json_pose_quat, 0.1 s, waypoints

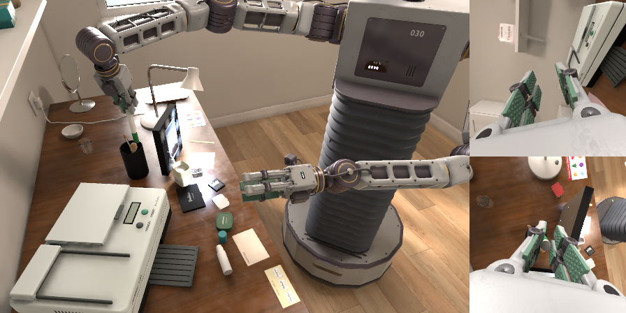R 539 -728 287, -33 -9 -94, -25 97 0, 17. L 704 -236 275, 61 -79 5, -29 -29 -91, 38. Camera 1173 -44 801, -68 -33 -65, -43 90 -1
{"right": {"position": [0.539, -0.728, 0.287], "rotation": [0.170, 0.126, -0.977, 0.024], "gripper": 0.017}, "left": {"position": [0.704, -0.236, 0.275], "rotation": [0.084, -0.352, 0.591, -0.721], "gripper": 0.038}}

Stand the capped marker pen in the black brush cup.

{"right": {"position": [0.536, -0.735, 0.274], "rotation": [0.168, 0.126, -0.977, 0.024], "gripper": 0.000}, "left": {"rotation": [0.086, -0.352, 0.591, -0.721]}}
